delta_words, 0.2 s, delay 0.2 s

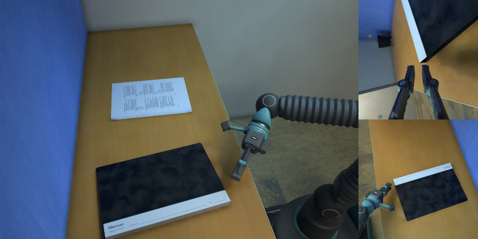R 162 732 512, -46 43 -77, 11 90 43, 13. Camera 1540, 0 71 71, 100 0 0

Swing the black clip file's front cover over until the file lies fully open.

R right 6 down 14 near 6 tipnear 12 cw 13 tipleft 1
